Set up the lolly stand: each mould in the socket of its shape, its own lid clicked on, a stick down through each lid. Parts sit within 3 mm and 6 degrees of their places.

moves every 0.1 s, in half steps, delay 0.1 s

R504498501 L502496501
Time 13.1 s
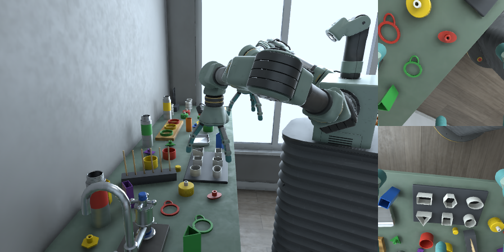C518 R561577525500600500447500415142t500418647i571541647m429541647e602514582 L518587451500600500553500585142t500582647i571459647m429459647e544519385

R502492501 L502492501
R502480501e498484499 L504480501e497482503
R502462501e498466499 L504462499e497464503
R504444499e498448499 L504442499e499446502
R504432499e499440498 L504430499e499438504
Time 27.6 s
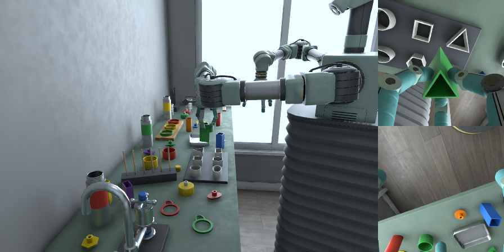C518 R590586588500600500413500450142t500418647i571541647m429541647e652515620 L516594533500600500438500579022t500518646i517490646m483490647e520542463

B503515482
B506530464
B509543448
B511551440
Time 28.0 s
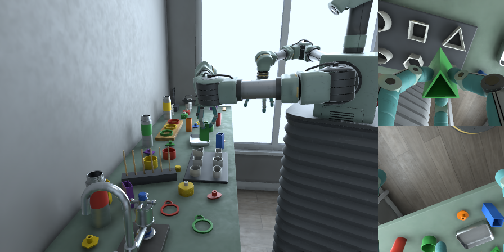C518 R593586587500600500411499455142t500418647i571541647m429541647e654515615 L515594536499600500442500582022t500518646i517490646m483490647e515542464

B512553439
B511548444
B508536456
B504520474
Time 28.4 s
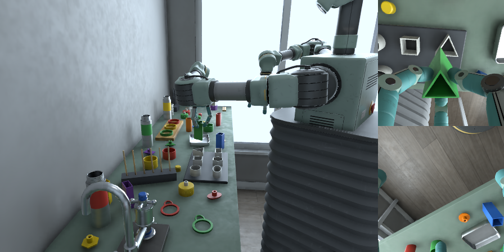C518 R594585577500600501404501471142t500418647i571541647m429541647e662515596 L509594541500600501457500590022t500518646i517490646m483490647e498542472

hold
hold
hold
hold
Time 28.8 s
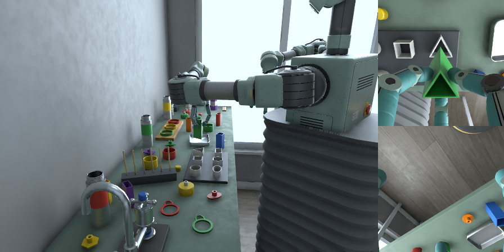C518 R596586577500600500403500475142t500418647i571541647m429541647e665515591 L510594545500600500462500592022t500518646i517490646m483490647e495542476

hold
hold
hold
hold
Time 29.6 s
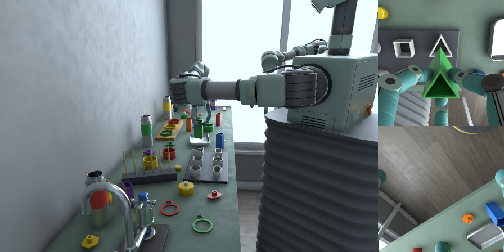C518 R596586577500600500403500475142t500418647i571541647m429541647e664515591 L510594544500600500462500592022t500518646i517490646m483490647e495542475

L501554498
L504552499
L504542499502500501500i491506496m510505495
L504524499
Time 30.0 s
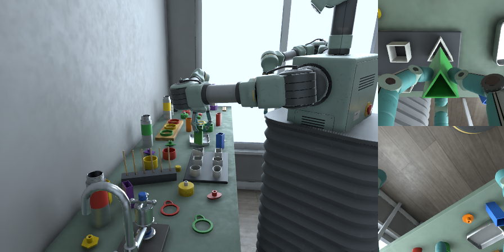C518 R596586577500600500403500475142t500418647i571541647m429541647e664515591 L510603544500600500462500592022t500518646i517490646m483490647e495547475

hold
hold
hold
L498508494498498501500
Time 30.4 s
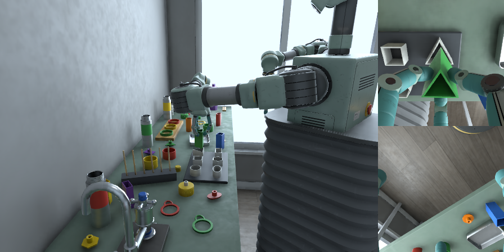C518 R596586577500600500403500475142t500418647i571541647m429541647e664515591 L510606545499600501462499592022t500518646i517491646m483490646e496550475

L498518494
L498526494
L499530496
L499534496
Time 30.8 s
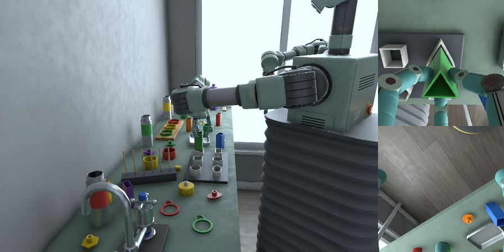C518 R596586577500600500403500475142t500418647i571541647m429541647e664515591 L510609544499600500461500592022t500518646i517491646m483490646e496551475

L501538496
L501534496
L501526498i490505496m509507496
L501514498
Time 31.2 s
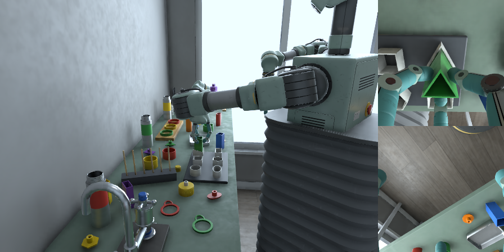C518 R596586577500600500403500475142t500418647i571541647m429541647e664515591 L510616544499600500461500592022t500518646i517491646m483490646e497555475

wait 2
L499502498t500494498i493504497m507505497
Lt500498499i497501499m503502499
Lt500501500i501500500m499500500
L501498496t500502500i502499500m498499500
L501476496t500503500i503498500m497498500
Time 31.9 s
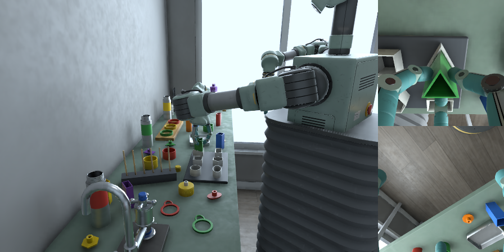C518 R596585577500600500403500475142t500418647i571541647m429541647e664515591 L510617544499600500461500592024t500519646i518490647m482490647e497556475

L498444494t500504500i504498500m496498500
L492408488500508500500t500506500i504497500m496497500
R501496496 L486388473500516500500t500504500i503499500m498499500e477430486
L468392445500522500500t500509500i507496500m494496500e467436457
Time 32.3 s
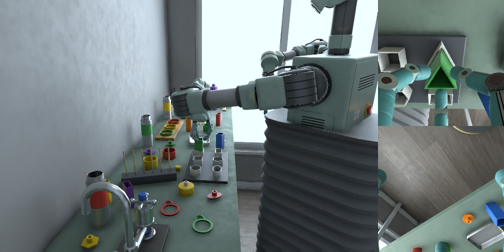C518 R596586577500600500403500475142t500418647i571541647m429541647e664515591 L509610544499600500461500592032t500523647i521488647m478488647e496552474

L450412418499526498500t500507500
L434442396499528498500
L426466386499528498500i502499500
L425484380498528501500
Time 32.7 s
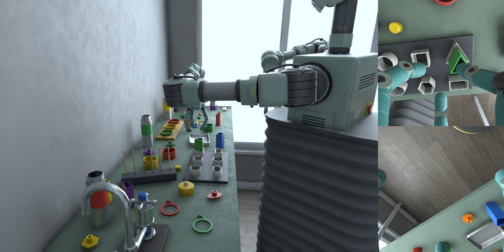C518 R596585577500600500403500475142t500418647i571541647m429541647e664515591 L502594533499600500475500597047t500532647i527484647m473484647e489541463

L424490378500526500500
L424494378500526500500
L426494377499526498500
L425494380498528501500
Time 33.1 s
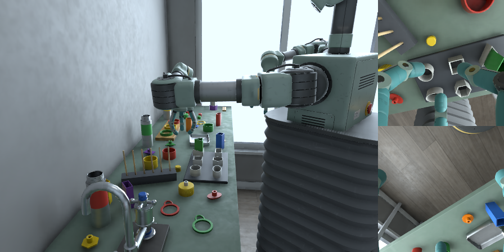C518 R596585577500600500403500475142t500418647i571541647m429541647e664515591 L489593513499600500491500600048t500532647i528484647m472484647e483538442

L425494380498528501500
L425496380500528500500
L425496380500528500500
L425496380500528500500
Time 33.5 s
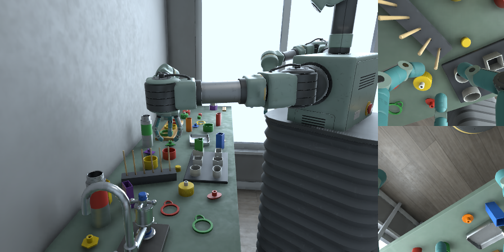C518 R596585577500600500403500475142t500418647i571541647m429541647e664515591 L476592492500600500507500600048t500532647i528484647m472484647e482535422

L425494380500528500500
L427494379498526501500
L425496380498526501500
L425504382500528500500
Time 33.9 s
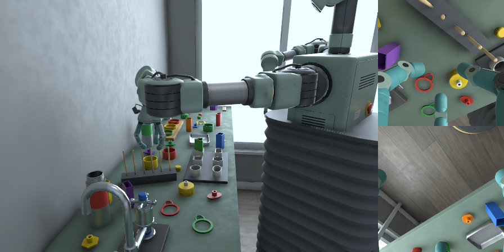C518 R596585577500600500403500475142t500418647i571541647m429541647e664515591 L463592472500600500523500597048t500532647i528484647m472484647e485534405

L428516385500528500500
L435540396500528500500
L446562411498526501500
L465572441498522501500
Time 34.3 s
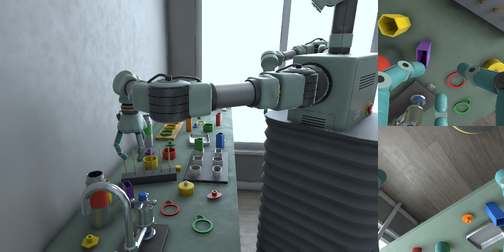C518 R596585577500600500403500475142t500418647i571541647m429541647e664515591 L450595453500600500538500592048t500532647i528484647m472484647e489534394

L483564467501516502500
L496542487501510502500
hold
hold
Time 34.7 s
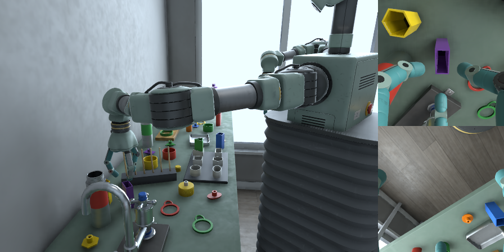C518 R595585577500600500403500475142t500418647i571541647m429541647e664515591 L445606445500600500548500588048t500532647i528484647m472484647e490537391

hold
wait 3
L502496501
L503496503
L505496503
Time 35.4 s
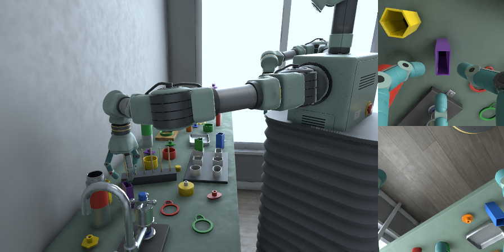C518 R596585577500600500403500475142t500418647i571541647m429541647e664515591 L445607445500600500549500587048t500532647i528484647m472484647e490537391

hold
L504496501
hold
hold
L504514499t500498499i497502499m503502499
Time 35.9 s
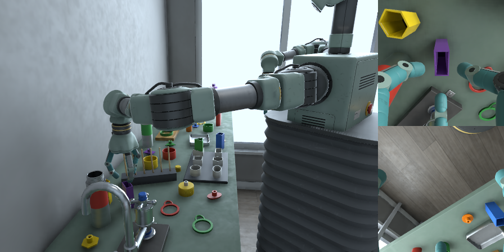C518 R596585577500600500403500475142t500418647i571541647m429541647e664515591 L445607445500600500549500587048t500532647i528484647m472484647e490537391

L506534498t500494499i493504498m507504498
L506552498t500499500i498501500m502501500
L504556499t500496499i495503498m505503498
L504548499t500497501i498501501m502502501
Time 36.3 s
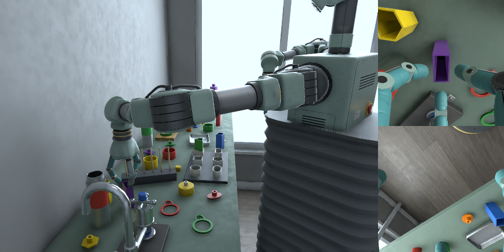C518 R596585577500600500403500475142t500418647i571541647m429541647e664515591 L445613445500600500549500587040t500529646i524486646m476486646e490538392

L504538499i497501501
L504520501t500497501i498501501m502501501
Lt500495500i497502500m503502500
Lt500495500i496502500m504502500
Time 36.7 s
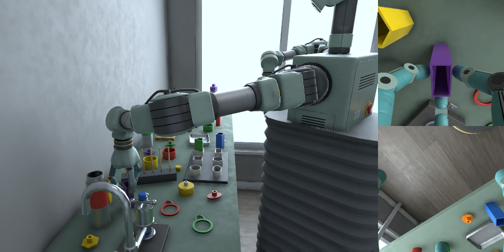C518 R596585577500600500403500475142t500418647i571541647m429541647e664515591 L446619445500600500549500587033t500525647i521488646m479488646e490541393

Lt500495500i496502500m504502500
Li496502500m504502500
L502498499t500497499i497502499m503502499
Lt500494497i493504496m507504496
Lt500492496i491506495m509505495
hold
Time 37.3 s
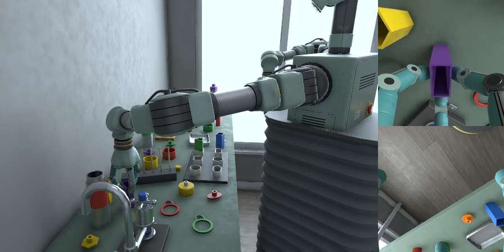C518 R596585577500600500403500475142t500418647i571541647m429541647e664515591 L446619445500600500549500587026t500521647i518489647m482490647e490541393

L504492499
L504472501500502500500
L507444502500504500500
L521414515500510500500
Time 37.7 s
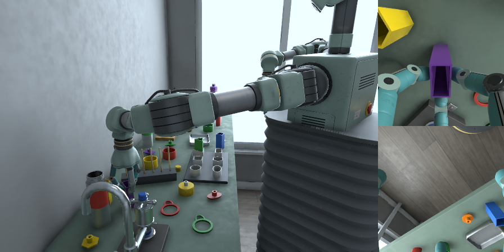C518 R596585577500600500403500475142t500418647i571541647m429541647e664515591 L446619445500600500549500587025t500520646i518489646m483490646e490541393

L543398527500514500500
L571406545500518500500
L593428559500520500500
L609458571500520500500
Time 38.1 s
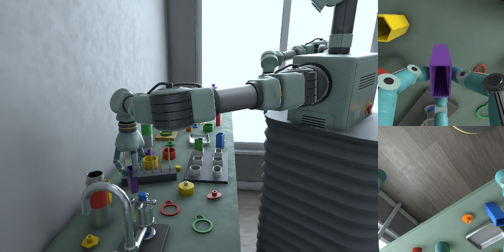C518 R596585577500600500403500475142t500418647i571541647m429541647e664515591 L451604449500600500555500584025t500520646i518489646m483490646e490536390

L617480577500520500500
L620494581500520500500
L620500581500520500500
L621502583500520500500
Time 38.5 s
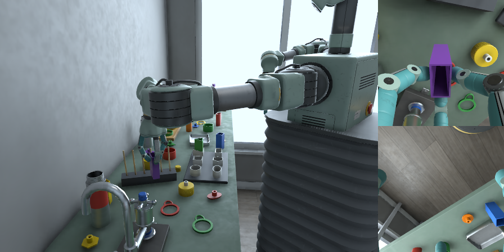C518 R596585577500600500403500475142t500418647i571541647m429541647e664515591 L470599462499600500564500577025t500520646i518489646m483490646e489536393

L617504584499518498500
L614504587501518498500
L609502594501520498500
L601502601502520499500e479510624
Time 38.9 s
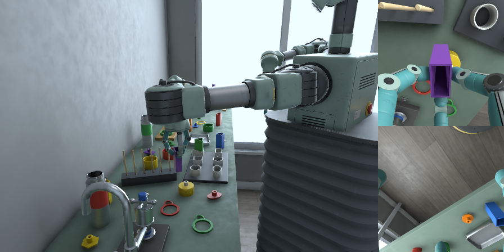C518 R596585577500600500403500475142t500418647i571541647m429541647e664515591 L489600476500600500573501569025t500520646i518489646m483490646e485538406

L594502607500520500500e483504640
L588502613500520500500e490504644
L582502616500520500500e503512651
L577500620502520499500e512510646
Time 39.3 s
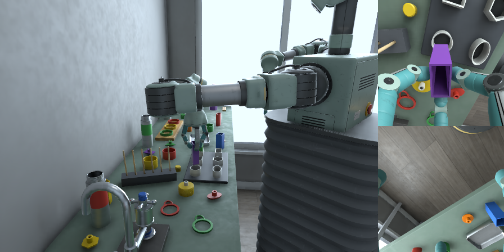C518 R596586577500600500403500475142t500418647i571541647m429541647e664515591 L506601494500600500580500560025t500520646i518489646m483490646e482539428

L573502621502518499500e522506645
L573506621502520499500e532508643
L571504621500520500500e541508640
L571504619502520499500
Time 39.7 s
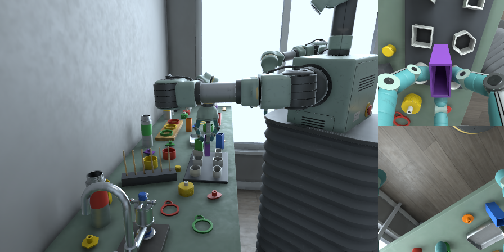C518 R596586577500600500403500475142t500418647i571541647m429541647e664516591 L518602514500600500586500550025t500520646i518489646m483490646e485540453

L567508612502518499500
L554516591502514499500
L539518566502512501500
L522514535
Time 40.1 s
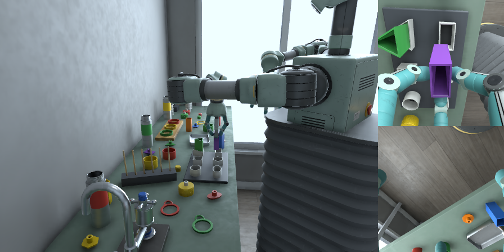C518 R596586577500600500403500475142t500418647i571541647m429541647e664515591 L530604534500600500591500541025t500520646i518490646m483490646e493541473

L510506514
Lm507505497
hold
hold
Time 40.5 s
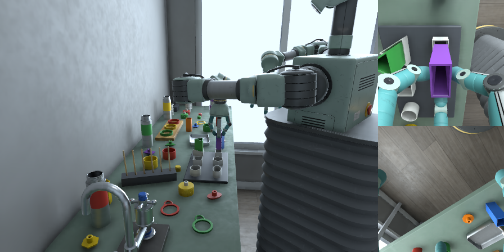C518 R596585577500600500403500475142t500418647i571541647m429541647e664515591 L532606539500600501593500538025t500520646i518489646m483490646e496542478

hold
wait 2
L498498494
L496498495
hold
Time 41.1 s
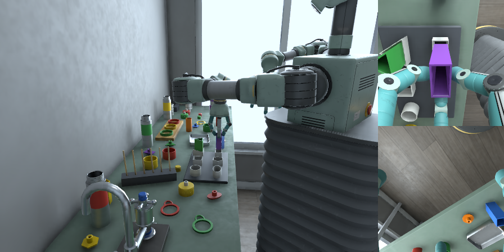C518 R596586577500600500403500475142t500418647i571541647m429541647e664515591 L532606539500600501593500538025t500520646i518489646m482490646e496543478

L499498496
hold
hold
L501506498
L501516498
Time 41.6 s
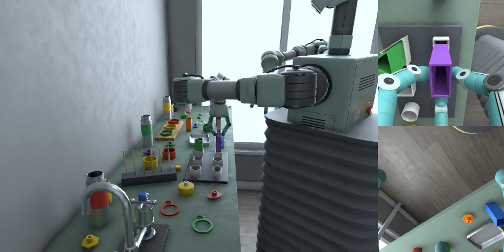C518 R596586577500600500403500475142t500418647i571541647m429541647e664515591 L532606539500600501593500538025t500520646i518489646m482490646e496543478

L501524498
L499528498500502500500
L499534498
L499538498
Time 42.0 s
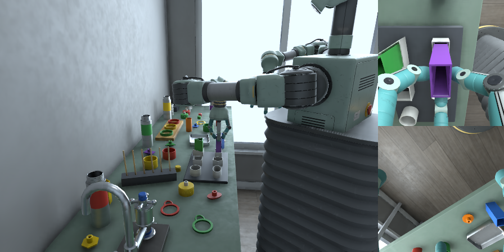C518 R596585577500600500403500475142t500418647i571541647m429541647e664515591 L532610539500600501593500537025t500520646i518489646m482490646e496545478

L501534498
L501526496
L501514496
hold
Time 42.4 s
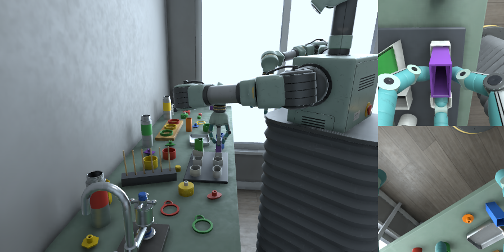C518 R596586577500600500403500475142t500418647i571541647m429541647e664515591 L532616539500600501593500537025t500520646i518489646m482490646e497549478

hold
L499500498t500495498i494505497m506504498
L499502498t500498499i498502499m502501499
Lt500501500i501500500m499500500
L499498496t500502500i502499500m498499500
L499478496t500503500i503498500m497498500
L501454502500498500500t500504500i504498500m496498500
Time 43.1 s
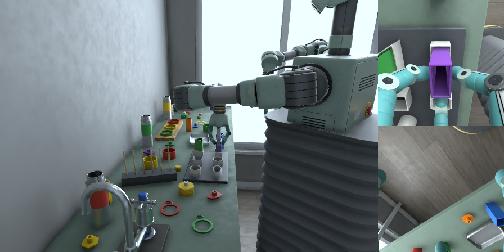C518 R596585577500600500403500475142t500418647i571541647m429541647e664515591 L532617539500600501593500537028t500522646i519489646m481489646e497549478

L505434526500496500500t500506500i505497500m495497500
L511432555499494498500e528464548
L515448589499490498500t500511500i509495500m490494500e552476575
L518466609500488500500t500510500i508495500
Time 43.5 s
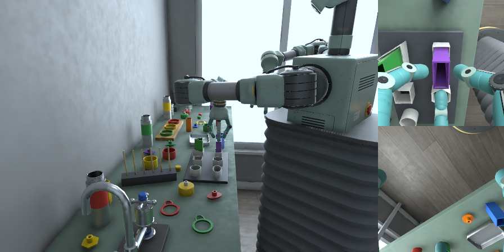C518 R596585577500600500403500475142t500418647i571541647m429541647e664515591 L533609543500600501592500539039t500528646i524486646m477487646e498544481

L518484617500488500500
L517494614500490500500
L513506590500492500500
L510510564501494502500
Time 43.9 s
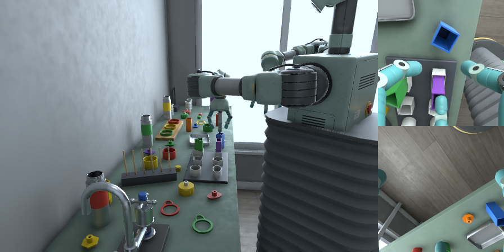C518 R596586577500600500403500475142t500418647i571541647m429541647e664515591 L536605562501600499589500545057t500537646i531481646m468482646e511541496

L503510534
hold
L500500500
hold
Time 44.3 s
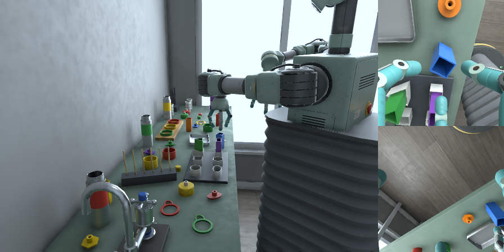C518 R596586577500600500403500475142t500418647i571541647m429541647e664515591 L537607571500600499588500547058t500537646i532481646m468482646e519542503

hold
hold
L501516496t500499500i499501500m501501500
L503536495502498499500t500495499i494504499m506503499
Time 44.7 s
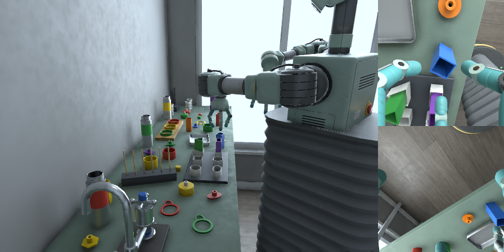C518 R596585577500600500403500475142t500418647i571541647m429541647e664515591 L537607571500600500588500547058t500537646i532481646m468482646e519542503

L503554495t500499500i499501500m501500500
L501556496t500496499i495503499m505503499
L501550496t500496501i497502501m503501501
L501538496t500496501
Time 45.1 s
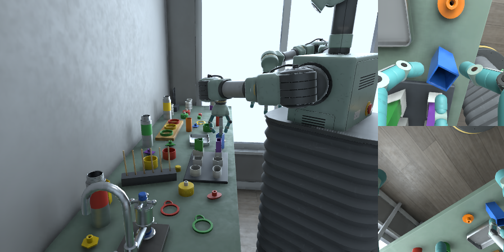C518 R596586577500600500403500475142t500418647i571541647m429541647e664515591 L537616571500600500588500548050t500534646i528484646m472484646e520547502

Lt500497501i497502501m502501501
Lt500495500i496502500m504502500
Lt500494500i495503500m504503500
L501498496t500495500i495503500m504503500
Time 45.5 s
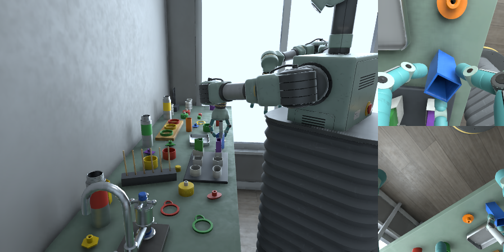C518 R596586577500600500403500475142t500418647i571541647m429541647e664515591 L537620571500600500588500548041t500529647i524486647m475485646e520550502

Lt500495500i496503500m504503500
Lt500500499i495503500m499500500
Li495503500
Lt500498499i499500499m502502499
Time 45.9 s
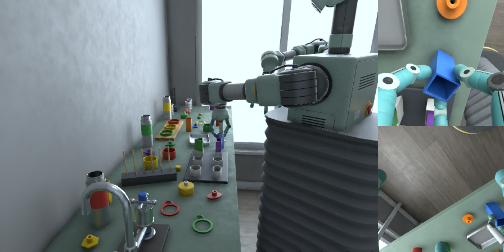C518 R596585577500600500403500475142t500418647i571541647m429541647e664515591 L537620571500600500588500548035t500526647i519489647m476486647e520550502

L499486498t500493499i497502498m507505498
L499466498500498500500t500492498i496502497m510506496
L499434496500494500500i495503498m509506497
L498406494500490500500i495503498e489450499
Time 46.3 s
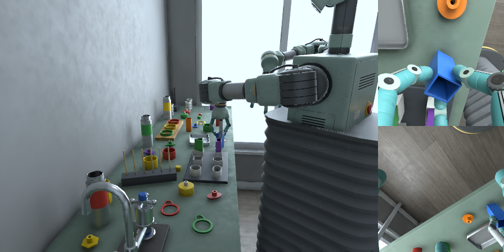C518 R596586577500600500403500475142t500418647i571541647m429541647e664515591 L537617571500600500588500548032t500525647i518490646m478486647e520549502

L496386487500486500500e484440496
L489378476500484500500
L476382457500484500500t500493498i494503498m508507497
L463398436500484500500
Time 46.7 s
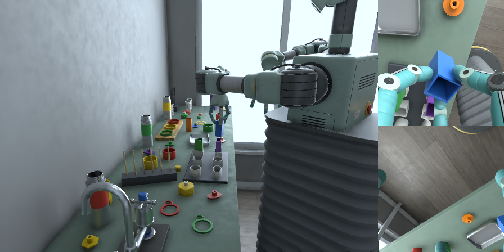C518 R596585577500600500403500475142t500418647i571541647m429541647e664515591 L536598569500600500583500555031t500525647i518490646m478486647e517539501

L449422415500484500500m509508496
L441448400500484500500i494503497
L436470391500484500500t500492497i493504497m510508495
L435484387500484500500t500491497
